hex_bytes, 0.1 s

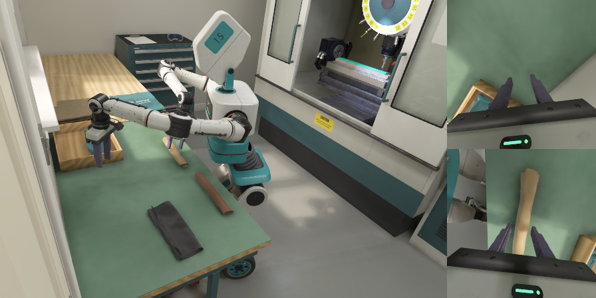R -180 797 1331, -18 98 -10, -86 -21 -47, 53. L -432 715 1038, -8 100 6, -23 4 -97, 50. Base. Camera 837, 4 51 86, 100 -8 0

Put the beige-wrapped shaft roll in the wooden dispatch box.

7FD7FD82980080080095A8008008008008008009C9800800800
